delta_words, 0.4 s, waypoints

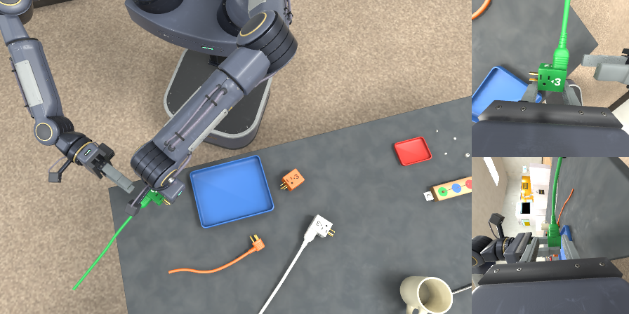R -269 815 176, 80 17 -58, -21 98 1, 46. L -189 840 176, -14 99 1, -78 -12 61, 44. Camera 936, -1 96 29, 100 1 0

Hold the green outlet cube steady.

R left 23 up 3 away 7 tipaway 0 L right 4 down 13 near 13 tipaway 1 ccw 17 tipright 5 close 10
